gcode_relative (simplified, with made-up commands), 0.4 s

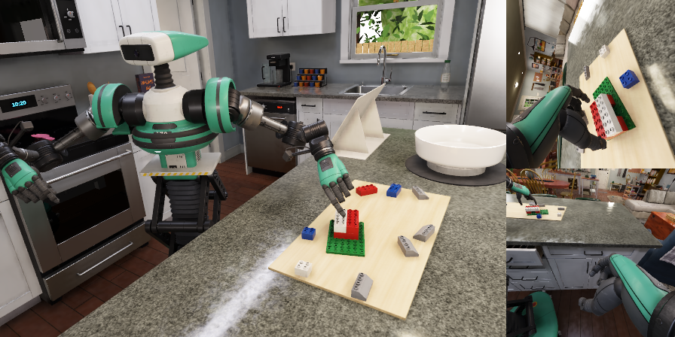R 422 -220 1077, -34 36 -87, 74 67 -1, 31, tips 15 15 124, 15 79 125, 7 44 74, -10 40 66, -21 39 60. L 350 583 1009, 4 44 -89, -100 5 -2, 56, tips 15 2 125, 15 -95 125, 6 -44 74, -10 -40 66, -21 -39 60. Base. Camera 1230 483 1468, -92 -14 -36, -13 99 -7

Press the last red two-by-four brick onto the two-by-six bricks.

T1 G91 G1 X0.0 Y0.0 Z0.0 A0.0 B0.0 C0.0 S31.5
T2 G91 G1 X-32.4 Y15.2 Z5.2 A-6.2 B-0.1 C14.5 S53.9
T2 M100 (thumb) -0.4 -0.9 -0.1
T2 M100 (index) 0.0 0.5 -0.3
T2 M100 (middle) 0.0 0.2 1.4
T2 M100 (ring) -0.9 0.1 -0.1
T2 M100 (little) -0.2 -1.1 0.0
